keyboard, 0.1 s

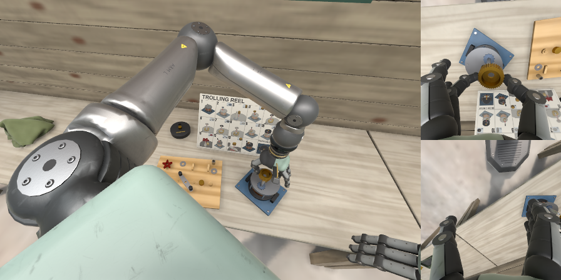R 372 425 -9, 0 100 0, -75 0 66, 126, tips 0 -75 145, 23 74 147, 0 74 147, -23 74 147. L 210 565 291, 1 100 0, -95 1 30, 41, tips 0 31 145, 23 -78 145, 0 -28 147, -23 -82 143. Base. Head 41 51. Camera 1606, 0 78 63, 100 0 0

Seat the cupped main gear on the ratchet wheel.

L> d2 f3 s1 x14
